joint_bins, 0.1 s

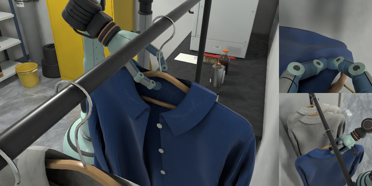R joints 14 -33 119 53 68 -44, 320 114 1392, 54 61 -58, 71 5 70, 12, tips 0 -4 145, 5 6 145, -28 13 146. Torso joints 309. Camera 808 -119 1687, -80 29 -53, 34 94 -1

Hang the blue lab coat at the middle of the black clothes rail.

128 128 128 128 128 128 107 128 118 128 133 131 128 122 131 129 128
